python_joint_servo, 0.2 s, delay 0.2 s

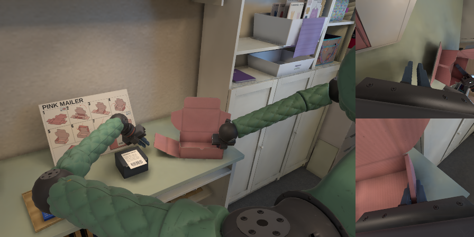R joints 93 41 -119 110 42 -74 111, 810 -213 29, 57 -26 -78, -42 -91 0, 9. L joints 72 37 -82 74 109 -58 7, 947 150 39, 8 -63 -78, -33 -75 57, 13. Torso joints 642. Base. Camera -66 473 782, 78 -39 -49, -42 -91 4
right.servo_j([1.627, 0.708, -2.072, 1.928, 0.726, -1.285, 1.937])
right.gripper.move(0.009)
left.servo_j([1.253, 0.652, -1.424, 1.285, 1.911, -1.021, 0.119])
left.gripper.move(0.013)
torso.move(0.642)
base.move(0.000, 0.000, 0.000)

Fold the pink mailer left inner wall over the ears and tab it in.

right.servo_j([1.618, 0.704, -2.076, 1.922, 0.713, -1.283, 1.949])
right.gripper.move(0.008)
left.servo_j([1.254, 0.649, -1.423, 1.280, 1.911, -1.023, 0.119])
